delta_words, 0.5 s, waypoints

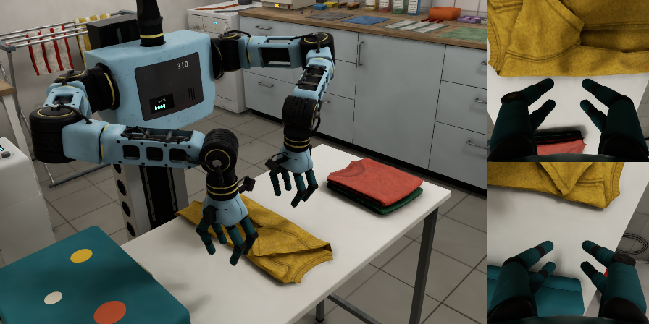R -68 578 724, -1 100 1, 80 2 -60, 40, tips 19 -28 131, 19 28 131, -19 28 131, -19 -28 131. L 80 594 944, -9 99 6, -64 -11 76, 39, tips 19 28 131, 19 -28 131, -19 -27 131, -19 28 131. Base. Camera 688, -3 47 88, 100 6 0

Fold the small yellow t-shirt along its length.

R right 83 down 45 away 18 ccw 5 tipleft 1 close 1t500500500i500500500m500500500r500500500 L right 63 down 36 near 80 tipnear 2 ccw 18 tipright 4 open 1t500501501i500500500m500500500r500500500
